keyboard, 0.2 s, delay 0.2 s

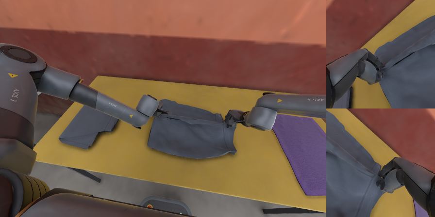R 351 547 363, 1 100 0, 14 0 99, 1, tips 17 40 122, 24 58 124, 6 59 124, -13 53 121. L -28 544 425, 0 100 -1, -15 -1 -99, 0, tips 18 -44 120, 25 -60 124, 6 -61 124, -13 -57 121. Base. Head 9 49. Camera 827, 0 75 66, 100 0 0

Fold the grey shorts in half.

R> d1 r27 s1 x1 L> a1 r28 s3
